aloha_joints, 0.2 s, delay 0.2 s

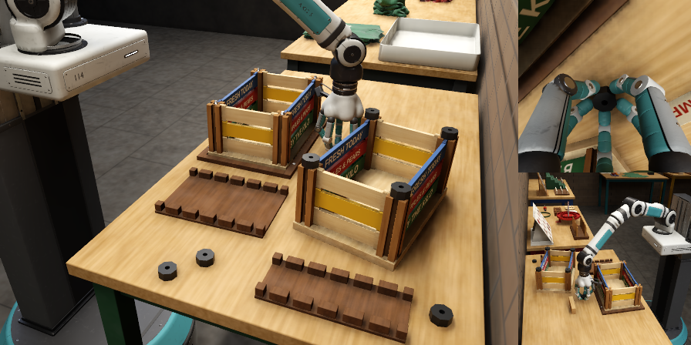R joints -25 65 66 0 49 28, 664 286 17, 0 0 -100, 100 -4 0, 32, tips 0 -24 147, 23 -7 147, 14 19 147, -14 19 147, -23 -7 147. Torso joints 723. Base. Camera 866 -762 558, -32 80 -51, 93 38 0
[-0.442, 1.127, 1.160, -0.003, 0.852, 0.486, 0.20, 0.000, -0.024, 0.147, 0.023, -0.007, 0.147, 0.014, 0.019, 0.147, -0.014, 0.019, 0.147, -0.023, -0.007, 0.147, 0.723, 0.000, 0.000, 0.000]

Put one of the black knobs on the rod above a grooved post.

[-0.442, 1.109, 1.167, -0.004, 0.863, 0.461, 0.08, 0.000, -0.011, 0.141, 0.007, -0.002, 0.138, 0.004, 0.006, 0.138, -0.003, 0.005, 0.138, -0.007, -0.002, 0.139, 0.723, 0.000, 0.000, 0.000]
